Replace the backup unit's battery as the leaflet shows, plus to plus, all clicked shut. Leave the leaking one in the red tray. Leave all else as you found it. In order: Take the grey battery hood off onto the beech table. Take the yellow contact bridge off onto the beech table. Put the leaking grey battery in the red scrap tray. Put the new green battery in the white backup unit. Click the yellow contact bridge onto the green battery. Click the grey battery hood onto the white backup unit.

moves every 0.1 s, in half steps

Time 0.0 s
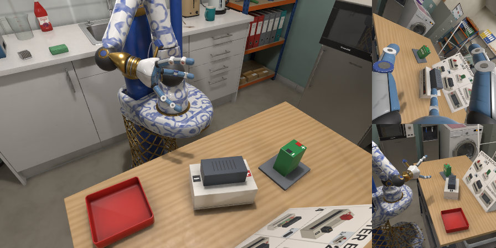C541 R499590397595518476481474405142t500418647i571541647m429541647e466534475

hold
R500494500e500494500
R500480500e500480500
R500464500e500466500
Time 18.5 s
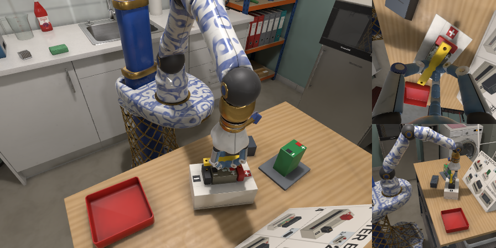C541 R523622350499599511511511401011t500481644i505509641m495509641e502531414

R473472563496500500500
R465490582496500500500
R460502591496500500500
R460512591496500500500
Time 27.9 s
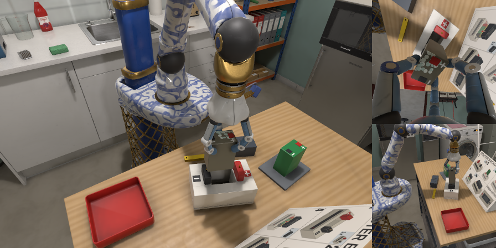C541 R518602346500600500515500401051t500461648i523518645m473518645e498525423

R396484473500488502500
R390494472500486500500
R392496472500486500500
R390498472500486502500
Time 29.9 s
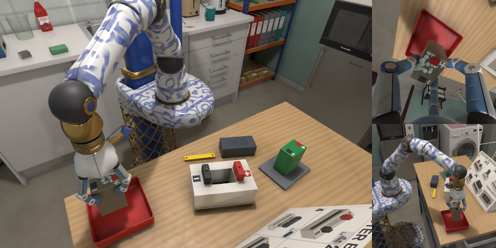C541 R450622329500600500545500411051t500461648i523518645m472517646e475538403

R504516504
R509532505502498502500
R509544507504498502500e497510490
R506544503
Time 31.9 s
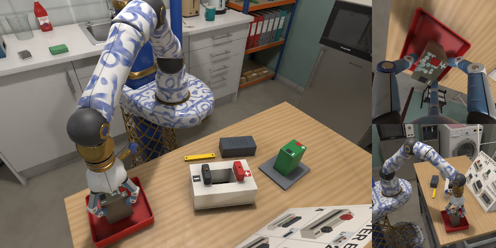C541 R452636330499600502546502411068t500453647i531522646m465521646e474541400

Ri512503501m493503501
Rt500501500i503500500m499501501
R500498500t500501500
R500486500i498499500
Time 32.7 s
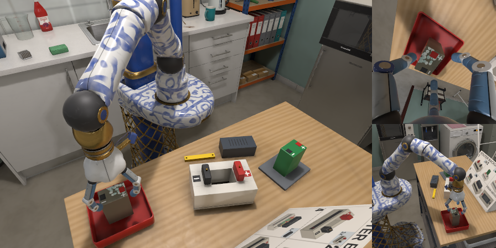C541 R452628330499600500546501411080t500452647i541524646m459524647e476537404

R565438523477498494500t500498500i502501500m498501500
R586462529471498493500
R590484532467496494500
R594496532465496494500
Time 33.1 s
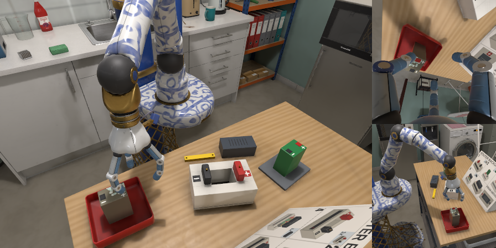C541 R470617335503598478547480414083t500450647i543525646m457525647e481524422

R596498534465498492500
R598500533467498492500
R600500533469496491500
R600500533473496491500
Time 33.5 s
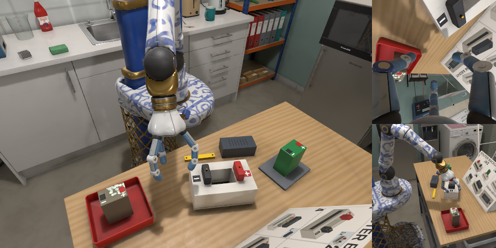C541 R491617341508589454547456423083t500450647i543525646m457525647e485518438

R600500533477496491500
R602500533483494490500
R602500533489494489500
R602500533495494489500
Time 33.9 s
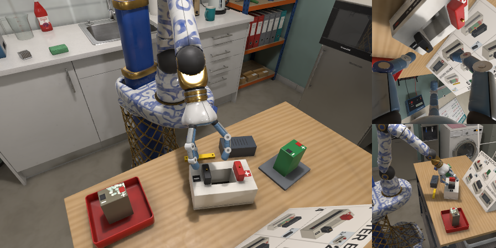C541 R513617348515581443546443432083t500450647i543525646m457525647e488517446

R604498531501492488500
R604500531505492487500
R604500531505492487500
R604500533505492487500
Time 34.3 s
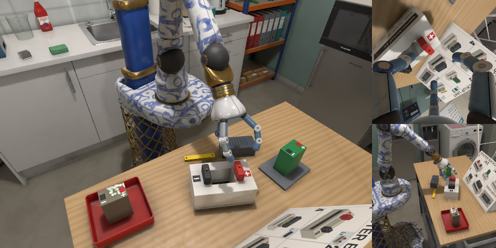C541 R535617354525580445545440433083t500450647i543525646m457525647e491517446

R602500533506492485500
R602500533506492485500
R602500533505492487500
R602500533505490487500
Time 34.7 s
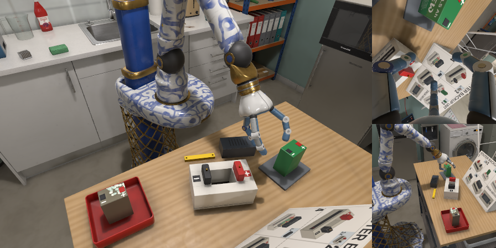C541 R557617360535579450542439433083t500450647i543525646m457525647e496518444

R600500533504490485500
R594500530504492485500
R583500527505494487500
R561500519503494492500
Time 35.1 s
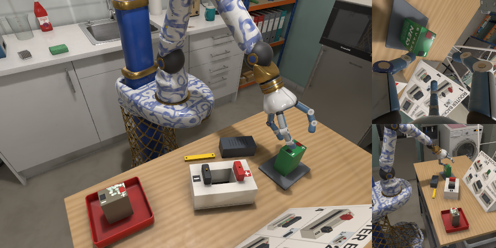C541 R577617366545577454540437433083t500450647i543525646m457525647e503520441

R536500512
R517500506
R504500504500500498500
R500500500
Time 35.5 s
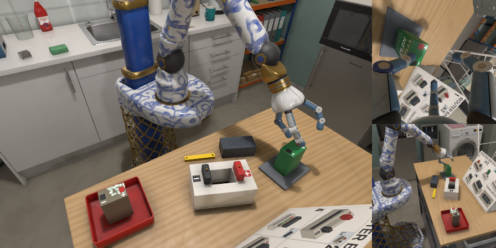C541 R582617368547576455540437434083t500450647i543525646m457525647e505520440

hold
hold
hold
R500500500502500502500
R500504498507500507500
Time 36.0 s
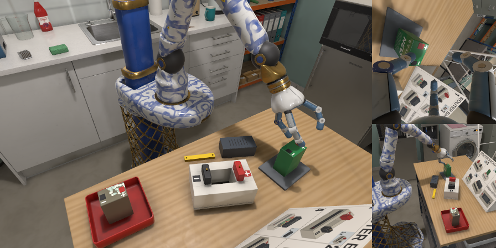C541 R582617368547576456540437434083t500450647i543525646m457525647e505521440

R502508496511500513500
R502510496516500518500
R504512496521498522500
R504516496523498524500
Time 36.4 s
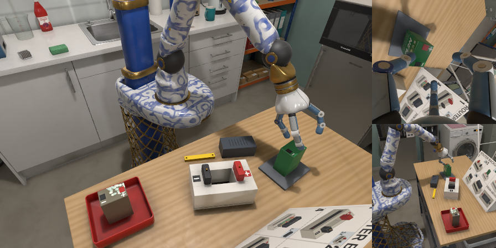C541 R582620368537586465548451427083t500450647i543525646m457525647e508523436

R501516494523500526500
R504516496523500526500
R504516496523500526500e535532454
R504518496523500526500
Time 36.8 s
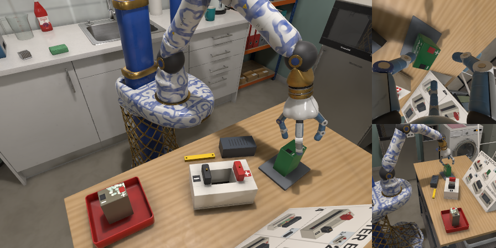C541 R582623367520596482555474421083t500450647i543525646m457525647e515528427

R501518494523500526500
R504520496523500526500
R502532496518500520500
R500544498511500511500t500503500i498499500m502499500
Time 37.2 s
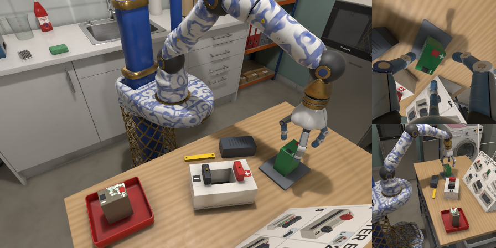C541 R582628366502600498558497418083t500450647i543525646m457525647e524538418

R500540500505500506500t500508500i493496500m507496500
R500528500t500512500i490494500m510494500
R500516500t500512500i490494500m510494500
R500504500t500512500i490494500m511494500
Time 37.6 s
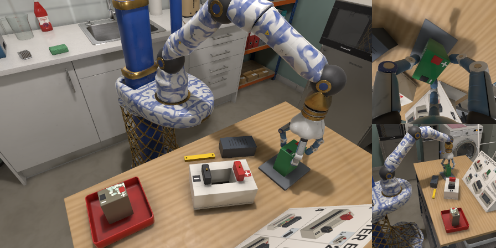C541 R582635366500600500558500418064t500460647i535521647m465521647e526541416

Rt500503499i496497499m504497499
Rt500511497i488491496m512491496
Rt500519493i480486491m520485491
Rt500521493i479485491m521485491
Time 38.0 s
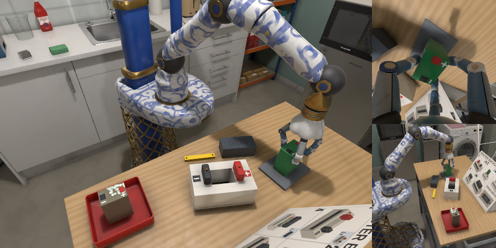C541 R582635366500600500558500418057t500461647i530519646m470520646e526541416

Rt500525492i482484492m518483491
Ri488484494m512483493
Rt500523493i490483495m510482494
Ri491482495
hold
Ri492482494m509481494
R500498500
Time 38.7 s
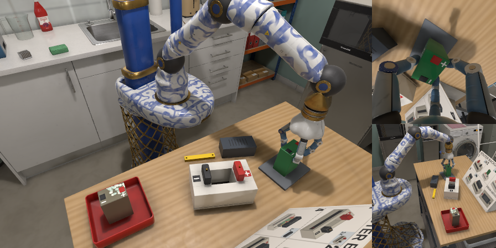C541 R582635366500600500558500418049t500461647i523518645m477518645e526541416

R500486500t500524492i493482494m508481494
R498468502
R498436502i494482494m506481494
R498406500
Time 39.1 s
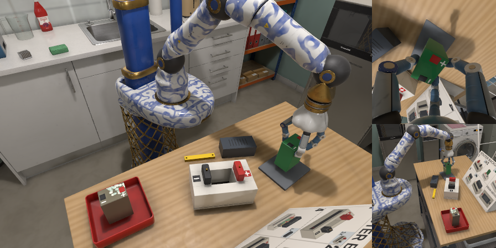C541 R582626367500600500558500418049t500459647i524516645m477516645e525539418

R492390499t500526492i495482495m505481495
R481392496500504500500
R454408487500512500500
R425432476502518500500i496482496m504482495
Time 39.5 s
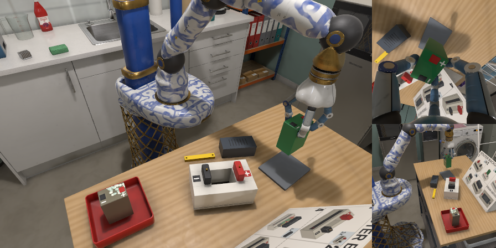C541 R578607365500600499554499416049t500459647i524515645m476515645e519533421

R404462468502522500500
R396482465500526502500
R394494466500526502500
R394496466500526502500
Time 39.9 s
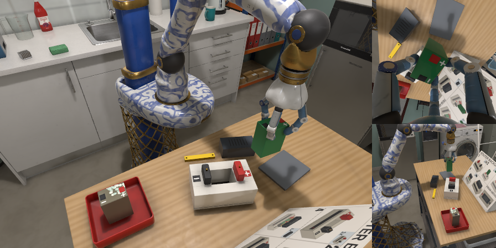C541 R553603358501600499536499407049t500458647i524515645m476515645e509527424

R394496466500526502500
R396496467500526500500
R400496469502524500500
R408494472502522502500
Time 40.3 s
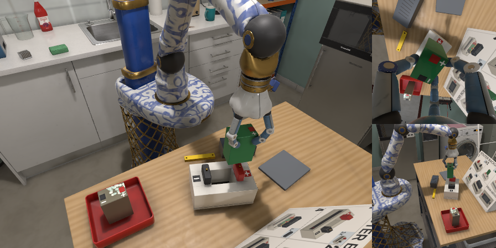C541 R534603352501600500520499402049t500458647i524515645m476515645e501525425

R433494479500516502500
R460496488500510502500
R481496496
hold
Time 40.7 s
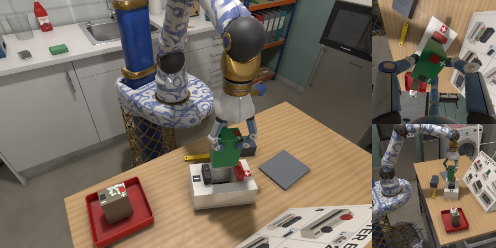C541 R524603348500600500512500401049t500458647i524515645m476515645e499524424

R500494500
hold
hold
hold
R503498490502500500500i483489491m517489491
